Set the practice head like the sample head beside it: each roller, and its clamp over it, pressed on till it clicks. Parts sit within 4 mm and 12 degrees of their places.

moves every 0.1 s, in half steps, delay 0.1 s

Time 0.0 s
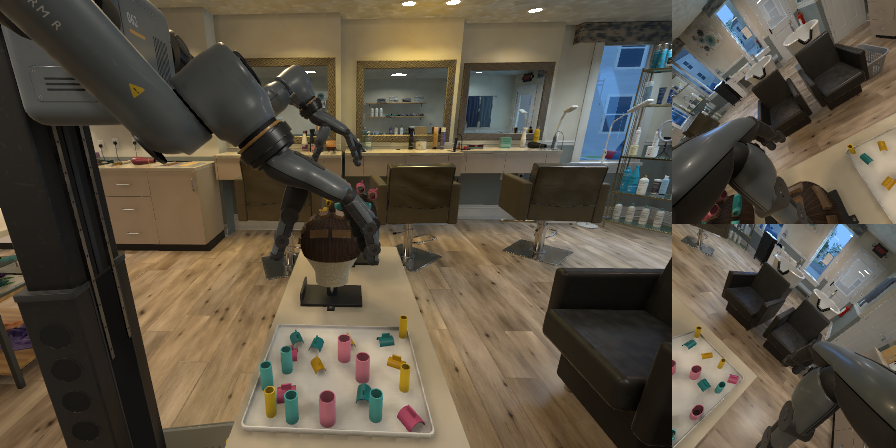C518 R495540349500600500599500511096t517487622i529606624m506607625r482607621e417435303 L498527469500600500401500489096t517513622i529394624m506393625r482393621e416504531

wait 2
Rr501490501
Rr504458495
Rr505437468
Rr504448448
Rr501477454
Rr500496476
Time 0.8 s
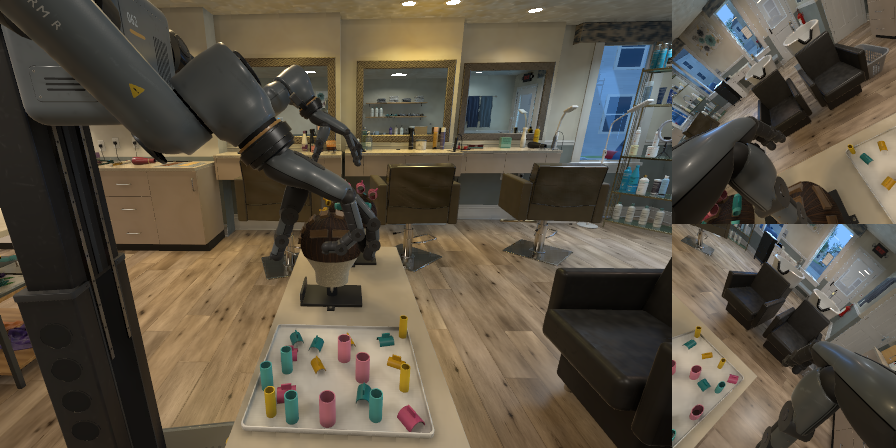C518 R495540349500600500599500511096t517487622i529606624m506607625r487544592e417435303 L498527469500600500401500489096t517513622i529394624m506393625r482393621e416504531

hold
Rr500500497
R494504502495492496500t500506502i499494501m500494500
R485510504488478491500t500511502i499489501m500488500
R478512504486470488500t500512502i499489501m500488500
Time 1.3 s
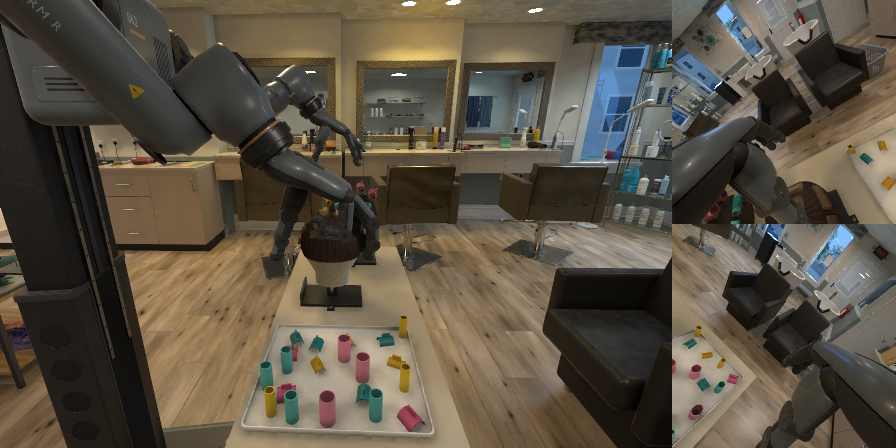C518 R494541349502600497599498516096t517490623i529602625m506604625r487540567e415436302 L498527469500600500401500489096t517513622i529394624m506393625r482393621e416504531

R476512505483470488500t500512500i499488500m500488500
R476514505480470487500t500509500i499488500m500488500
R478514504482470486500t500509500i499489500m500488500
R478514504482472486500t500511500i500496500m500494500
R477516503479472489500i500495500m500495500
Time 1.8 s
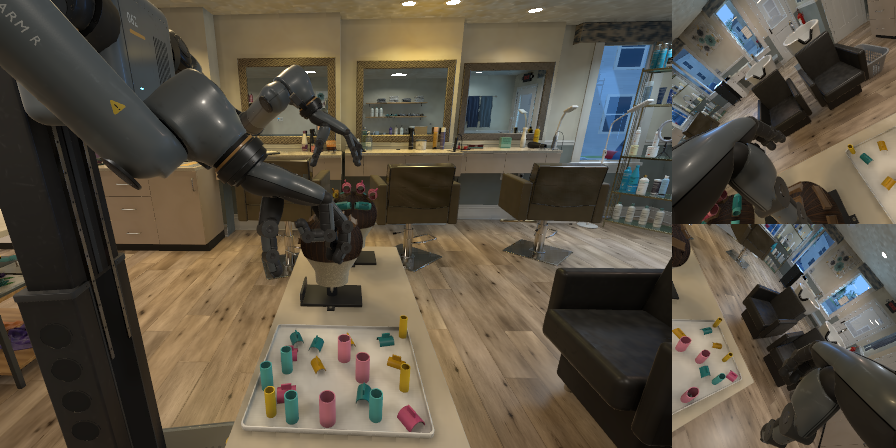C518 R489544349517597484590491542063t517506624i527584625m506586625r487540566e414437301 L498527469500600500401500489096t517513622i529394624m506393625r482393621e416504531

R477516503479472489500t500502500i500497500
R477514503479472489500t501513498i499489499m500490498r500500498
R476514501479472489500t500499500i500499500m500499500r500500501
R476516501476472488500t500514498i500494499m500493499r500500499
R477518503476474488500t499495500i500504500m500503501r500500501
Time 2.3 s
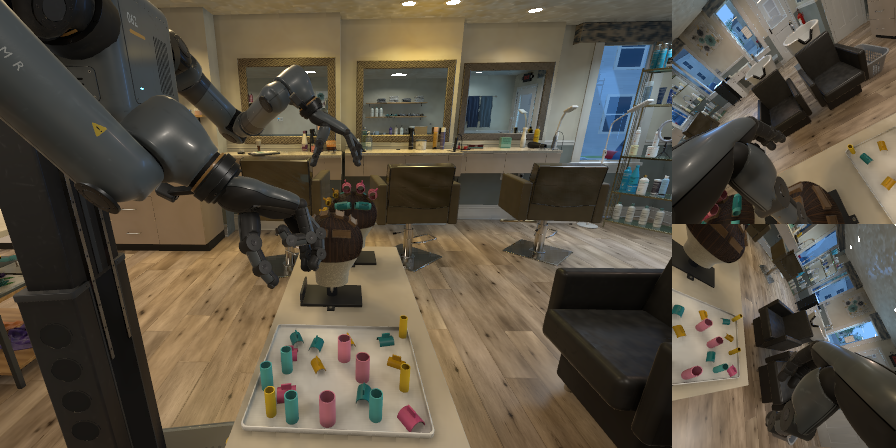C518 R483549349536588470572494569043t517517624i526577625m506577624r487540566e411442299 L498527469500600500401500489096t517513622i529394624m506393625r482393621e416504531

R477516503476474488500
R476516501474474489500
R477518500474476489500
R477518500474476489500
R477518500474476489500
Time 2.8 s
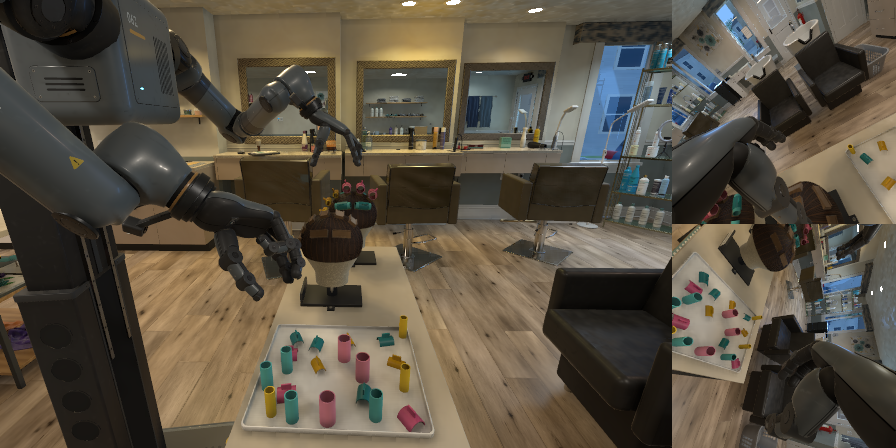C518 R477553349554574461553505584049t516514623i527579624m506579625r487540567e406450297 L498527469500600500401500489096t517513622i529394624m506393625r482393621e416504531

R477518500474476489500
R477518500473478491500
R477520500473478491500
R479520499473478491500
R479520499471478492500
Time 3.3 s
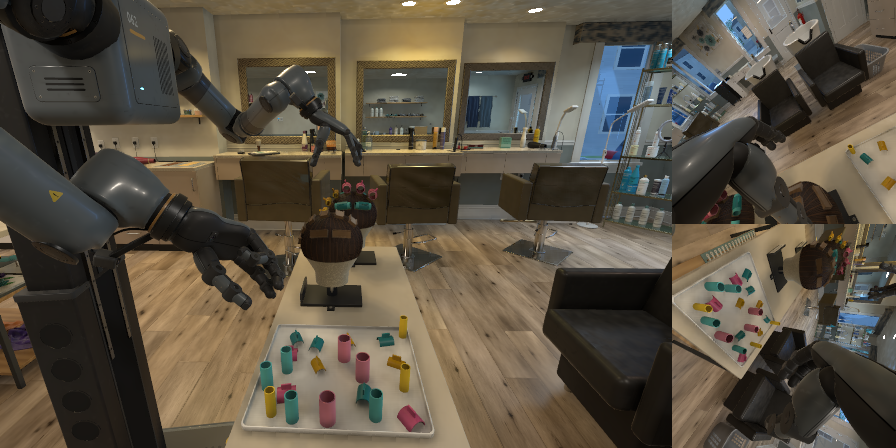C518 R472557349569559458537522590049t516514623i527579624m506579625r487540567e402456296 L498527469500600500401500489096t517513622i529394624m506393625r482393621e416504531

R479520499470478490500
R480522500470478490500
R480522500470478493500
R482522499470480493500
R482524499470480493500
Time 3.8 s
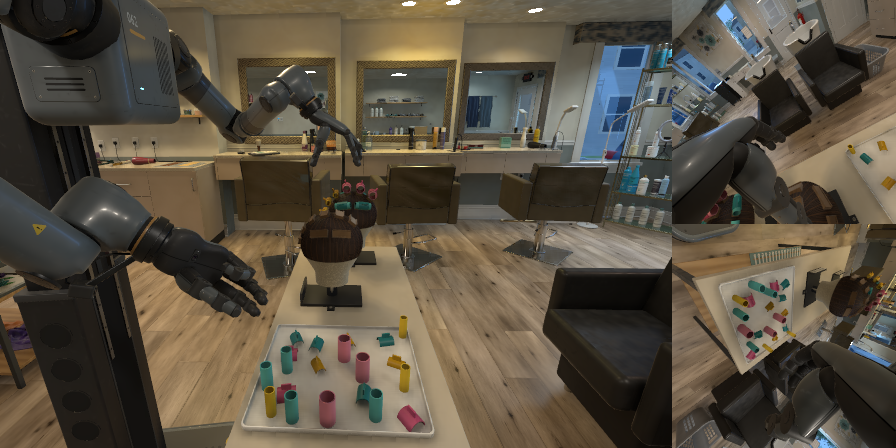C518 R466563349583538460519548586049t516514623i527579624m506579625r487540567e397465297 L498527469500600500401500489096t517513622i529394624m506393625r482393621e416504531

R483524498470480493500
R483522501470480493500
R483524501471480495500
R486526501469480496500
R487526503468480494500
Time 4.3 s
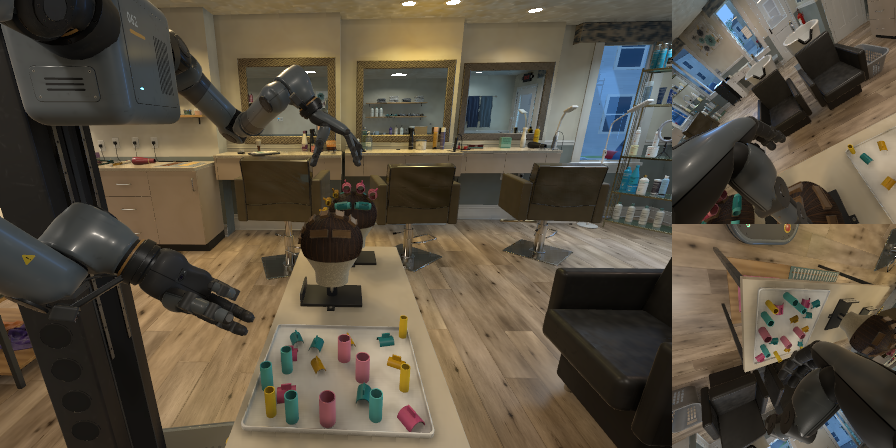C518 R462569349592521468508570571049t516514623i527579624m506579625r487540567e394473298 L498527469500600500401500489096t517513622i529394624m506393625r482393621e416504531

R487526503468482494500
R490526503469482496500
R491526504468482497500
R491526504468482497500
R491526504468482497500
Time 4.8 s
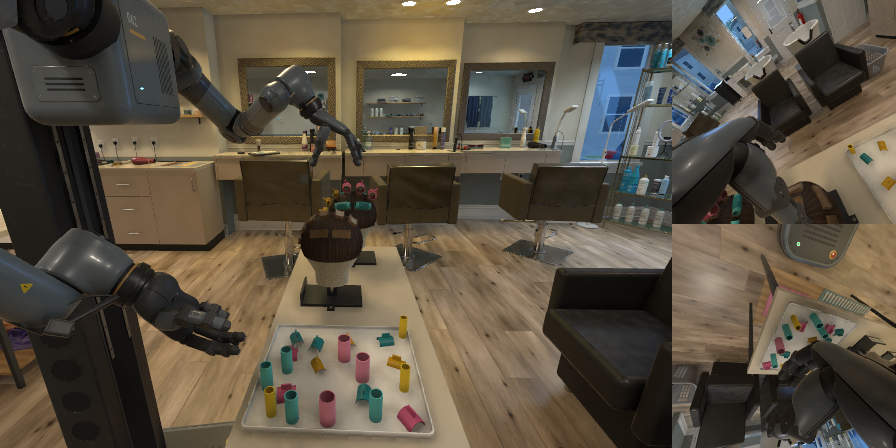C518 R459575350597510479502587549049t516514623i527579624m506579625r487540567e391481300 L498527469500600500401500489096t517513622i529394624m506393625r482393621e416504531

R494524505468482497500
R493526508468482497500
R493526508466482498500
R493526508467482500500
R496526508467482500500
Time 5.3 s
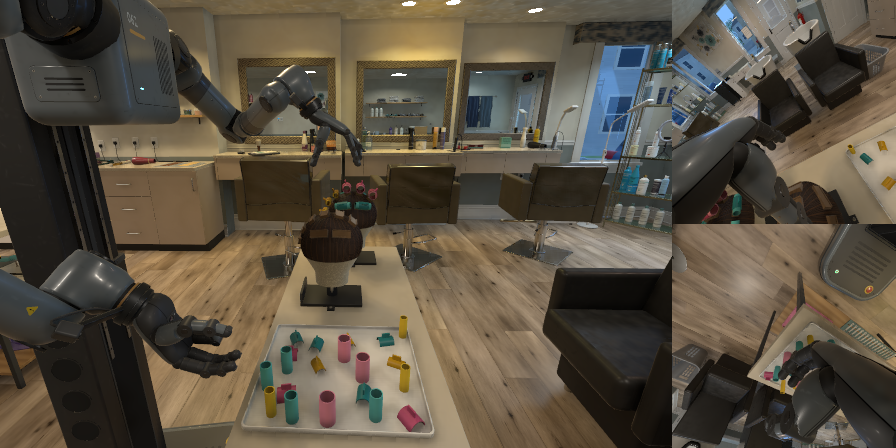C518 R457582352600502495499598519049t516514623i527579624m506579625r487540567e389489303 L498527469500600500401500489096t517513622i529394624m506393625r482393621e416504531

R496524508467482500500
R496524508467482500500
R497524510467484500500
R498524511467484500500
R496524511466482501500
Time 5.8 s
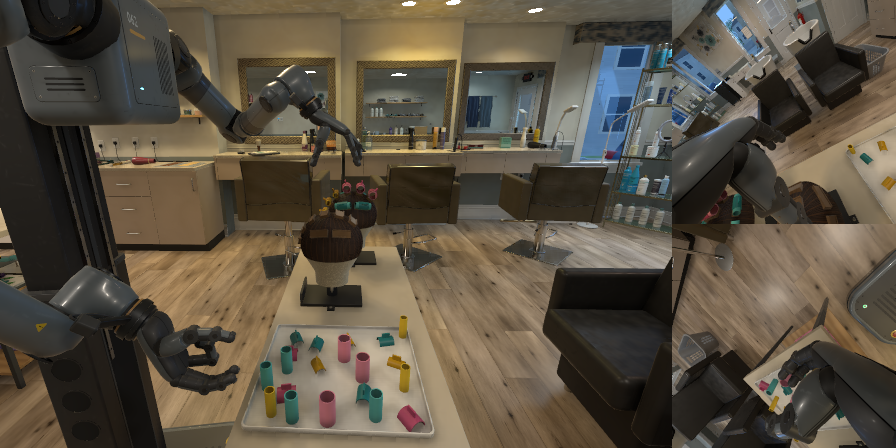C518 R456589355599503511499599487049t517514623i527579624m506579625r487540567e388496307 L498527469500600500401500489096t517513622i529394624m506393625r482393621e416504531

R497524510466484501500
R500524510467484500500
R500524513468484501500e509524516
R500524513467484503500
R500522510466484501500
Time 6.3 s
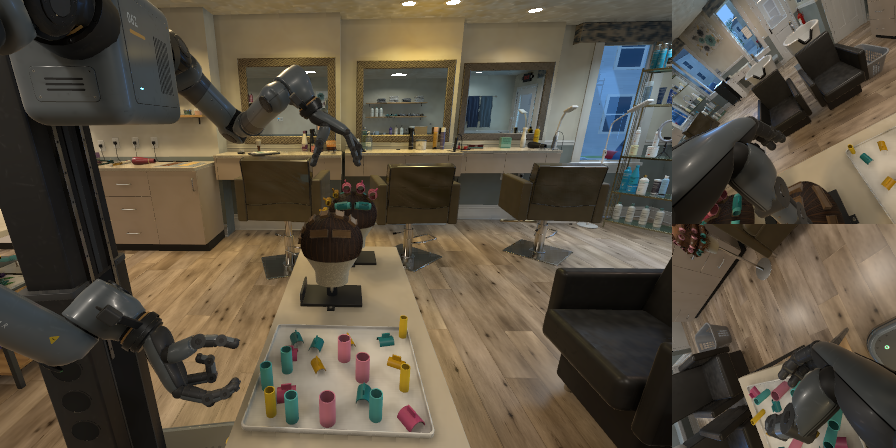C518 R456596359596509525503590456049t516514623i527579624m506579625r487540567e389503312 L498527469500600500401500489096t517513622i529394624m506393625r482393621e416504531

R498522511466484501500
R500522513467484503500
R501522514467484503500
R501522514466486501500
R501522514466486501500
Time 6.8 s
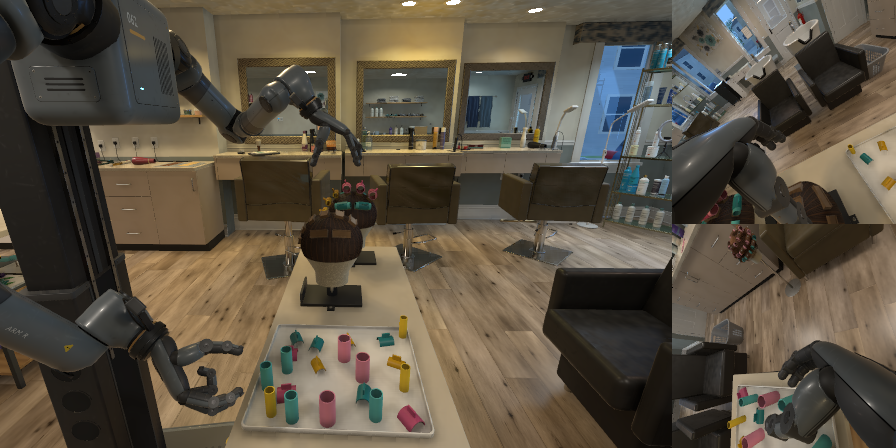C518 R456604363591522536512568428049t516514623i527579624m506579625r487540567e390511319 L498527469500600500401500489096t517513622i529394624m506393625r482393621e416504531

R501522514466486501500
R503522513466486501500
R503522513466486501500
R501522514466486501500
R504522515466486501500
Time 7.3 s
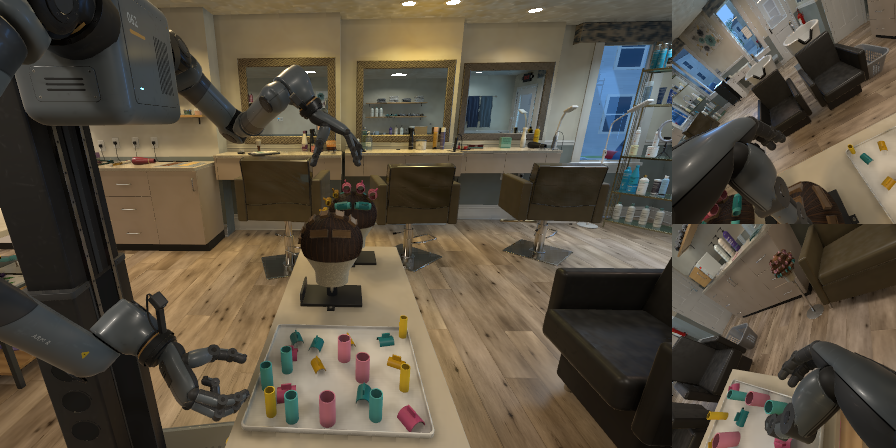C518 R456610366586533538522544413049t516514623i527579624m506579625r487540567e391516324 L498527469500600500401500489096t517513622i529394624m506393625r482393621e416504531

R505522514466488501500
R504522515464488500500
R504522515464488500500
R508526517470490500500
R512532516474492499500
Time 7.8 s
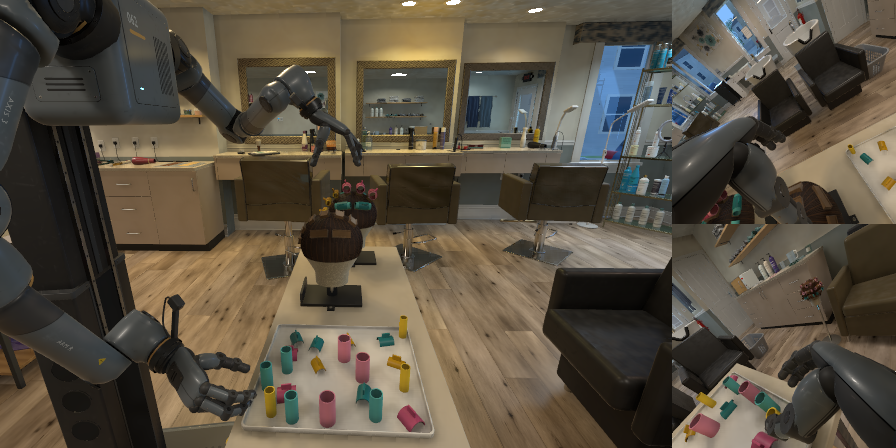C518 R457617370582546535533512407049t516514623i527579624m506579625r487540567e393523333 L498527469500600500401500489096t517513622i529394624m506393625r482393621e416504531

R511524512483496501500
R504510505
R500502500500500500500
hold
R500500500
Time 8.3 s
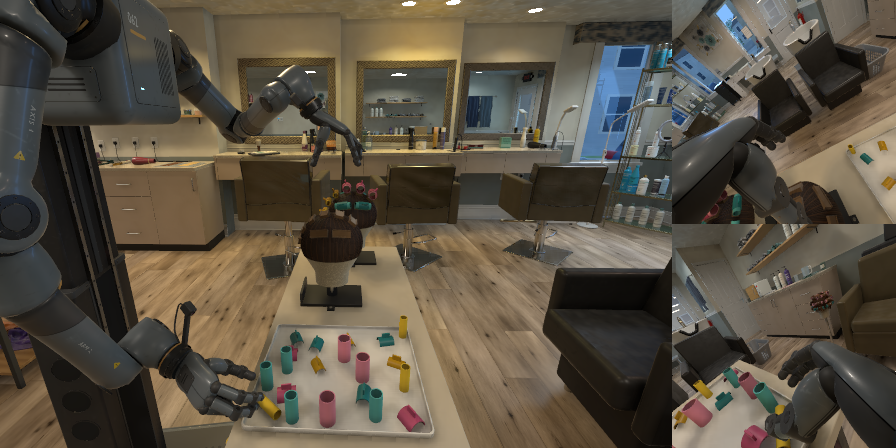C518 R459622373581550532537500407049t516514623i527579624m506579625r487540567e395526341 L498527469500600500401500489096t517513622i529394624m506393625r482393621e416504531

hold
R500486500500498500500
R500464500
R498442494500488500500
R496426488500474500500
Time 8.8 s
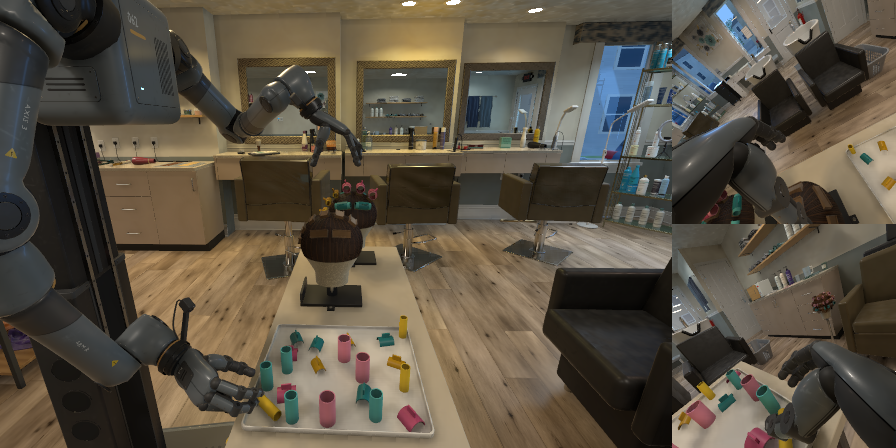C518 R459616373580550534539500408049t517514623i527579624m506579625r487540567e394522333 L498527469500600500401500489096t517513622i529394624m506393625r482393621e416504531

R495416481502464499500
R493414475502460496500
R491416469501460494500
R490418464501460494500
R488420461501462494500
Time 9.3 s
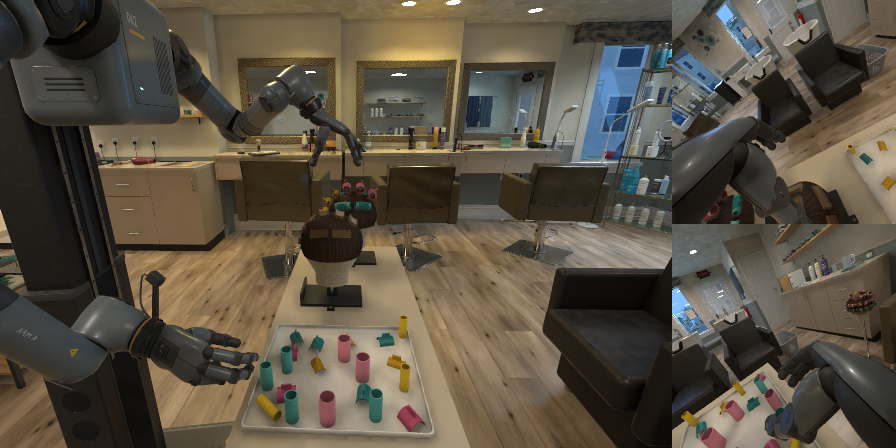C518 R457596368567549556565499424049t517514623i527579624m506579625r487540567e398505312 L498527468500600500401500489096t517513622i529394624m506393625r482393621e416504531

R487420460502462493500
R486422458502460493500
R486422455501460492500
R488424454502462489500
R486426453502462489500
